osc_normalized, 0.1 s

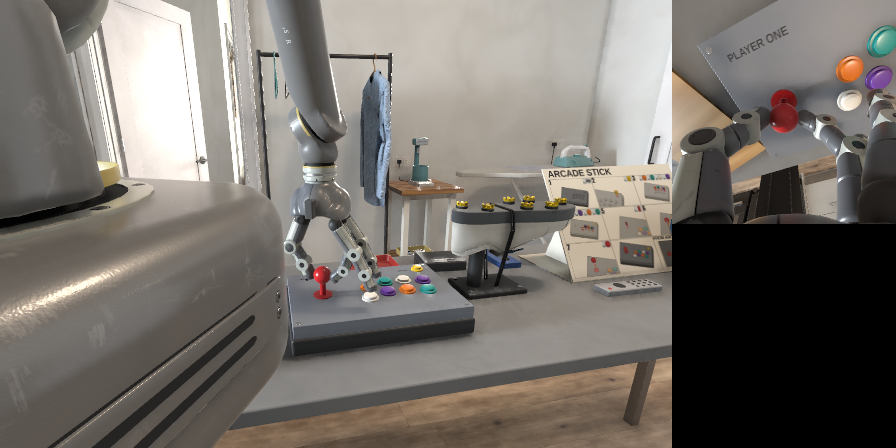R 565 80 113, 0 0 -100, 11 -99 0, 28, tips 0 -27 175, 30 99 175, 0 25 178, -30 100 175. Base. Camera 10 -178 377, 89 37 -27, 38 -93 -2

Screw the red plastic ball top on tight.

[0.000, 0.000, 0.000, 0.001, 0.000, -0.337, 0.83, 0.000, 0.000, 0.000, 0.000, 0.000, 0.000, 0.000, 0.000, 0.000, 0.000, 0.000, 0.000, 0.000, 0.000, 0.000]
